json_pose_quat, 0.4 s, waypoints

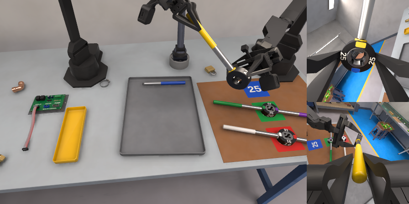R 339 -14 380, 52 61 -60, 86 -37 36, 20. L 430 102 278, 75 -66 4, -43 -53 -73, 59. Camera 839 -132 647, -67 -1 -75, 2 100 -2
{"right": {"position": [0.339, -0.014, 0.380], "rotation": [0.088, -0.704, -0.553, -0.437], "gripper": 0.020}, "left": {"position": [0.430, 0.102, 0.278], "rotation": [0.034, -0.497, 0.484, -0.719], "gripper": 0.059}}

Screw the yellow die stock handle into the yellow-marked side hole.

{"right": {"position": [0.341, -0.015, 0.381], "rotation": [0.021, -0.616, -0.648, -0.448], "gripper": 0.019}, "left": {"rotation": [0.033, -0.497, 0.485, -0.719], "gripper": 0.049}}
